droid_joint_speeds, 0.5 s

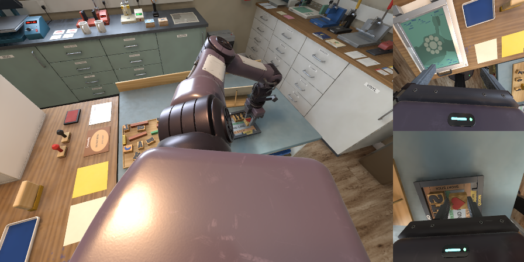R joints -25 85 -128 65 63 7 89, -181 -652 913, 0 0 -100, -35 94 0, 41. L joints 121 18 -115 90 -75 29 159, 507 70 1172, 0 0 -100, 0 -100 0, 110. Torso joints 856. Base. Head -85 53. Camera 60 -77 1559, 5 -59 -80, -100 -9 0

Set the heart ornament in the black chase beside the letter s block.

[-0.02, -0.14, 0.04, -0.16, -0.03, -0.03, 0.08, 0.54, 0.00, 0.00, 0.00, 0.00, 0.00, 0.00, 0.00, 0.00, 0.000, 0.000, 0.000, 0.000, 0.00, 0.00]
